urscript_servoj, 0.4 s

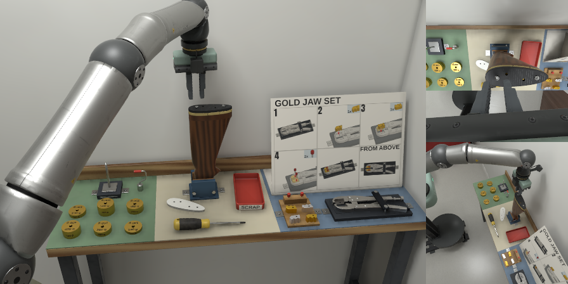R joints 36 53 17 42 -14 87 151, 635 -340 339, 0 0 -100, 8 -100 0, 20. Torso joints 576. Camera -435 -286 821, 86 -8 -51, -10 -100 -1
servoj([0.6252, 0.9243, 0.2997, 0.7258, -0.2397, 1.5139, 2.6337])
rq_move(208)
set_torso([0.576])

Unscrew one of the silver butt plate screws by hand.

servoj([0.6308, 0.9280, 0.2914, 0.7936, -0.2361, 1.4422, 2.6378])
